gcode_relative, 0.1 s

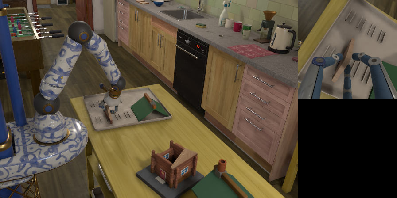R 388 174 64, -5 54 -84, 100 -3 -8, 28, tips 0 -22 146, 19 11 146, -19 11 146. Base. Camera -30 -1207 900, 38 79 -47, 91 -41 4

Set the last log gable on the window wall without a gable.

G91 G1 X0.0 Y0.0 Z0.0 A0.0 B0.0 C0.0 S23.8
M100 (thumb) 0.0 2.5 0.0
M100 (index) -2.0 -1.1 0.0
M100 (middle) 2.3 -1.3 -0.2
